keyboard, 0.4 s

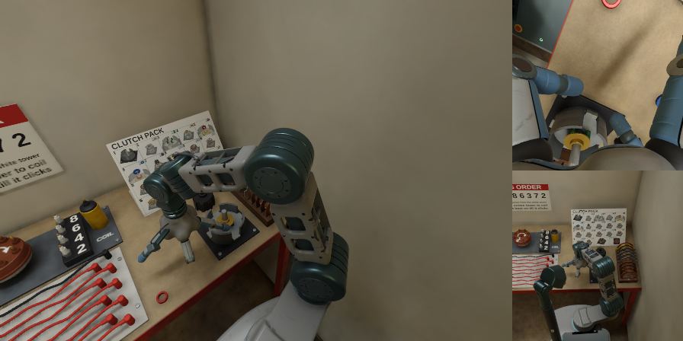R -206 611 380, 0 100 0, -41 0 91, 53, tips 0 -36 138, 124 0 138, 0 37 140, -125 0 138. Base. Camera 1568, 0 64 77, 100 0 0

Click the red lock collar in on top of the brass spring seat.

> a21 f10 s33 q16 x7 thumb 0 5 -9 middle 0 -5 -10
